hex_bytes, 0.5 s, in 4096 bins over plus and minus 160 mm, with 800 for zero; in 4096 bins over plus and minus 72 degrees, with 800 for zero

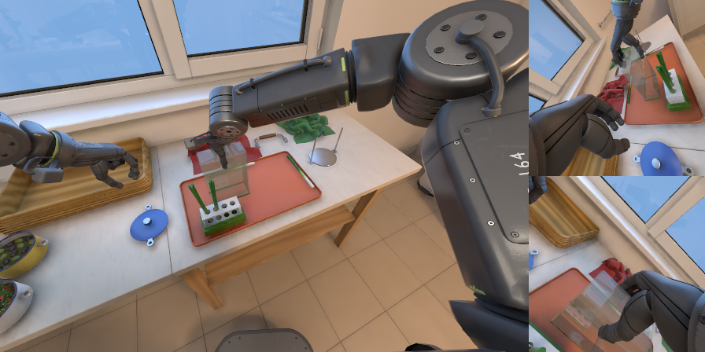R -119 350 393, 0 100 0, -47 0 88, 51, tips 13 7 105, 17 71 106, 3 71 105, -11 70 102, -23 70 92. L -315 328 294, 0 100 0, -48 0 -88, 20, tips 13 -23 104, 20 -56 106, 5 -56 105, -8 -34 55, -18 -33 50. Base. Head -3 47. Camera 534, 0 73 68, 100 0 0

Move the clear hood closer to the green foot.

8168188C77F47F87A68C3800800800800800800800800800800800800800800800800800800800800800BE6800800800800800800800800800800800800800800800800800800800800
